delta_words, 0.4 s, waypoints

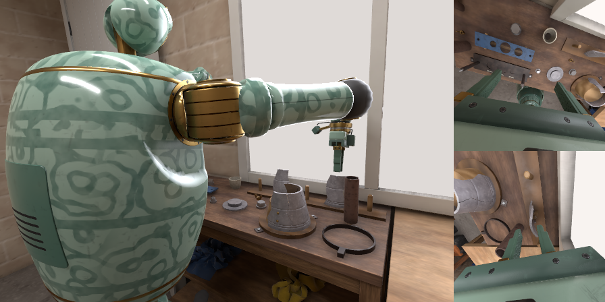R 362 230 750, -13 97 -19, 56 22 80, 32. L -97 88 960, 0 100 0, 84 0 -55, 110. Base. Camera 371, -1 19 98, 100 7 0

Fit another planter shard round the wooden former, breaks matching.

R left 3 down 41 near 4 tipaway 0 L right 0 B500500500
